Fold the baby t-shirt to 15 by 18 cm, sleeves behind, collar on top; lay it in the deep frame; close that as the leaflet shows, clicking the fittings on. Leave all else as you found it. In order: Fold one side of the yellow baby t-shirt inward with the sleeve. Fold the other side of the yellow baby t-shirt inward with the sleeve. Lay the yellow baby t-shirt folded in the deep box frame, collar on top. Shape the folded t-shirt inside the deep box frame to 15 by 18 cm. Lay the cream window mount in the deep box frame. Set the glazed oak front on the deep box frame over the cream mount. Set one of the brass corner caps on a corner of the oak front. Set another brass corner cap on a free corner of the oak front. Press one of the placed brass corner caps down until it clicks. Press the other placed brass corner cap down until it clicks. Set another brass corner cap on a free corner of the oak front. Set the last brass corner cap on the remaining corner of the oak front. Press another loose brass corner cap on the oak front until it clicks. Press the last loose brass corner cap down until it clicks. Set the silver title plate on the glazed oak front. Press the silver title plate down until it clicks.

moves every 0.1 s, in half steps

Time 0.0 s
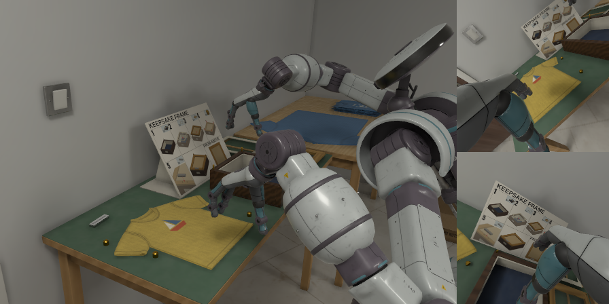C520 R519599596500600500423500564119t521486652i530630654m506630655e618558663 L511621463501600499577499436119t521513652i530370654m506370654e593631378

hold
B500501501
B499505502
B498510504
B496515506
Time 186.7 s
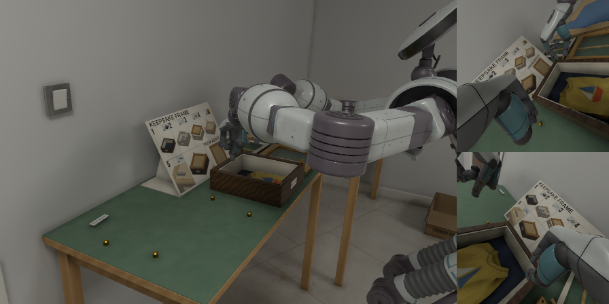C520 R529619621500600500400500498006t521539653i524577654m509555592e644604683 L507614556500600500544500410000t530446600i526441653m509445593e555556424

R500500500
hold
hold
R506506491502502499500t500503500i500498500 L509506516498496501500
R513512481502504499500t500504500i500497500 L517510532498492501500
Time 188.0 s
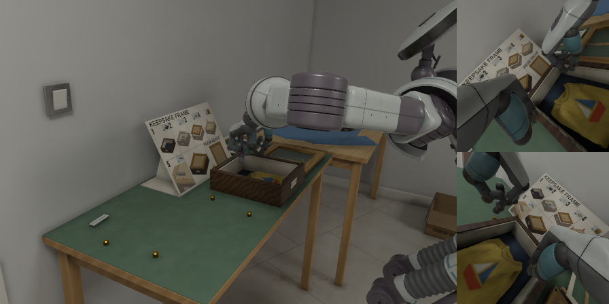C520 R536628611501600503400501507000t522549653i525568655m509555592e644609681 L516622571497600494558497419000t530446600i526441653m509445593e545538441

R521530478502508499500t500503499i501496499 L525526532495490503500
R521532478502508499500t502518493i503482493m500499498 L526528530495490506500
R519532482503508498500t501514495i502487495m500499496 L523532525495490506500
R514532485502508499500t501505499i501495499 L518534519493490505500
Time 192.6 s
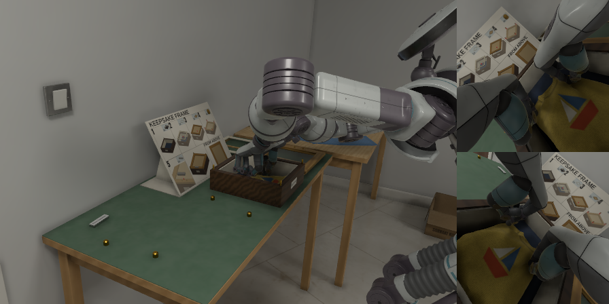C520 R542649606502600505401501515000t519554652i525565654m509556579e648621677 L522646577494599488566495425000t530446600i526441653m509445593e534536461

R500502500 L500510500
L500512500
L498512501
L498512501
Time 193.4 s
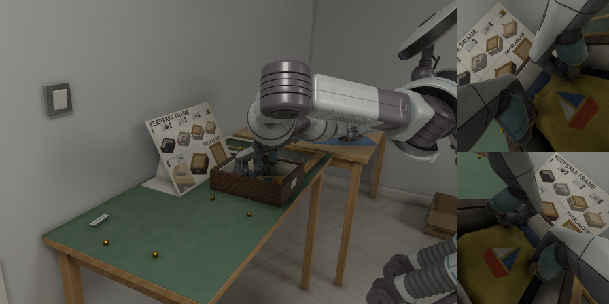C520 R542649606502600505401501515000t519554652i525565654m509556579e648621677 L522650577494599488566495425000t530446600i526441653m509445593e533538463

L500512500
L500512500
L500512500i500498501
L500498500
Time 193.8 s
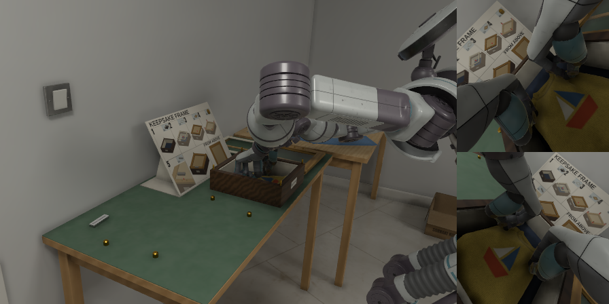C520 R542649606502600505401501515000t519554652i525565654m509556579e648621677 L522652578494599488566495425000t530446600i526442653m509445593e533539463

hold
hold
hold
hold
Li499499500
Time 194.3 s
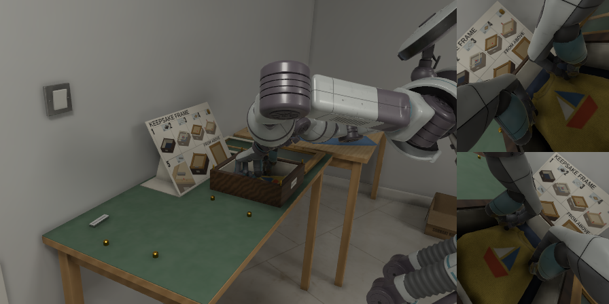C520 R542649606502600505401501515000t519554652i525565654m509556579e648621677 L522651577494599488566495425000t530446600i526440654m509445593e533538463

Li499500500
L501502504
L500502507
L500502510
L500504510
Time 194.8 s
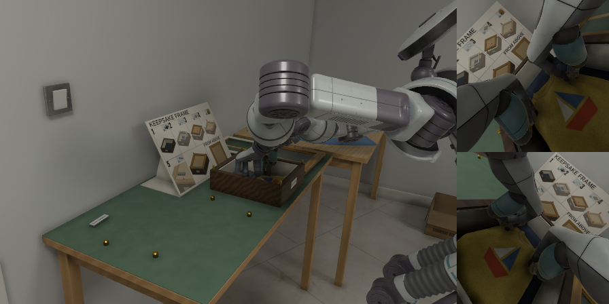C520 R542649606502600505401501515000t519554652i525565654m509556579e648621677 L522651579494599488566495425000t530446600i526440654m509445593e533538465

L501502509
L501502509
L501502509
L500502510
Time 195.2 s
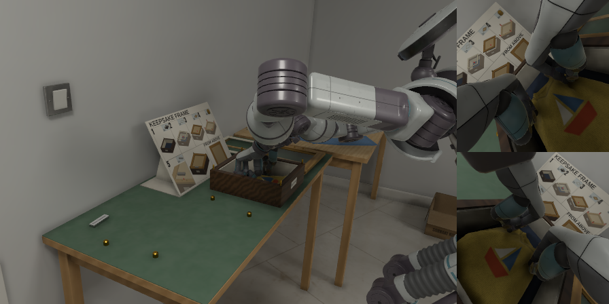C520 R542649606502600505401501515000t519554652i525565654m509556579e648621677 L523651580494599488566495425000t530446600i526440654m509445593e532538467

L500502510
L500502510
L500502510
L500502510
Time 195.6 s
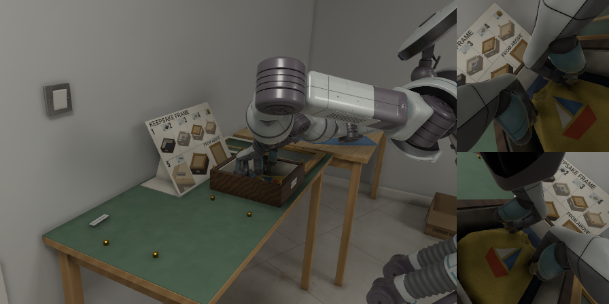C520 R542649606502600505401501515000t519554652i525565654m509556579e648621677 L523651582494599488566495425000t530446600i526440654m509445593e531537469

L501502509
L501502509
L501502512
L501502512
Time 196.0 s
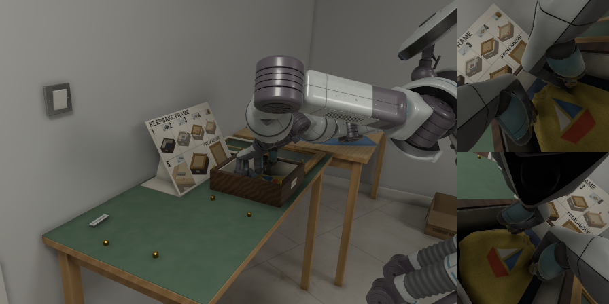C520 R542649606502600505401501515000t519554652i525565654m509556579e648621677 L523651584494599488566495425000t530446600i526440654m509445593e530537472

L501502509
L500502507
hold
hold
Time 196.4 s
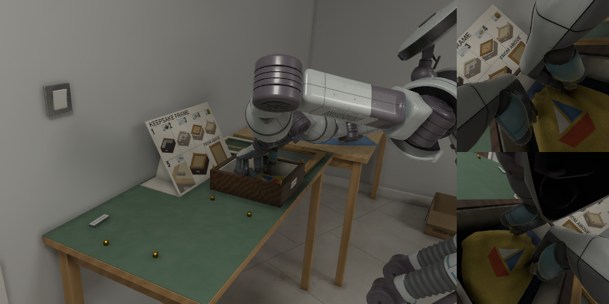C520 R542649606502600505401501515000t519554652i525565654m509556579e648621677 L523651586494599488566495425000t530446600i526440654m509445593e530536473

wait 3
R500500500 L500500500
R500488500 L499488498
R500474500 L498474497
R500464500 L498464494
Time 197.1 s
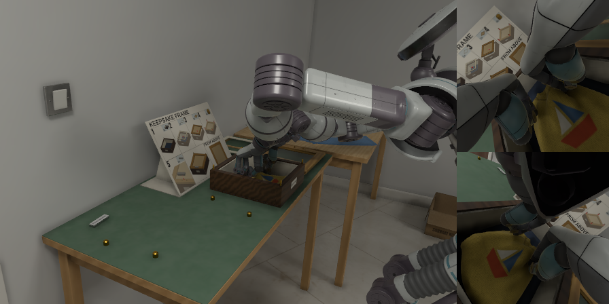C520 R542647606502600505401501515000t519554652i525565654m509556579e647620678 L523649585494599488566495425000t530446600i526439654m509445593e531535472

R500462500 L498462494i500501500
R498462501 L497464492
R497462502 L494464492
R495464503 L493464490
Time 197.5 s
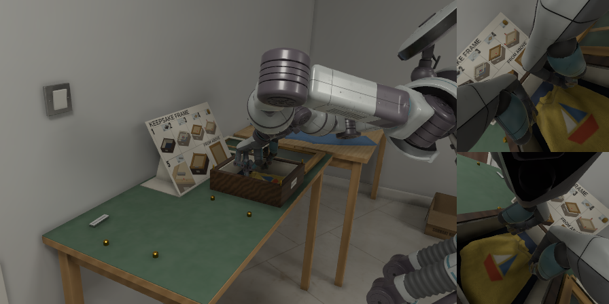C520 R541639606502600505401501515000t519554652i525565654m509556579e645617678 L523642584494599488566495425000t530445600i526440654m509445593e533532468

R494466502e486476505 L492464489i500501500
R493468505 L494466487
R493468507498498501500 L494468485502502499500i500501500
R489472512496496501500t507534483i507465481m500501497 L490468483502506499500
